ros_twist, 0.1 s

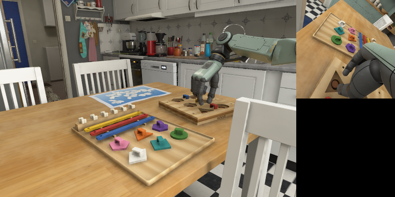R 438 -184 78, 1 1 -100, 63 78 1, 12, tips 19 34 149, 21 78 150, 8 52 89, -13 49 79. Camera 376 633 321, 34 -90 -28, -94 -35 -2

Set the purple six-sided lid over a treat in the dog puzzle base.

twist: {linear: {x: 0.001, y: 0.008, z: -0.001}, angular: {x: 0.00, y: 0.00, z: 0.00}}
gripper: {position: 0.012}
thumb: {thumb_x: 0.000, thumb_y: 0.000, thumb_z: 0.000}
index: {index_x: 0.000, index_y: 0.000, index_z: 0.000}
middle: {middle_x: 0.000, middle_y: 0.000, middle_z: 0.000}
ring: {ring_x: 0.000, ring_y: 0.000, ring_z: 0.000}
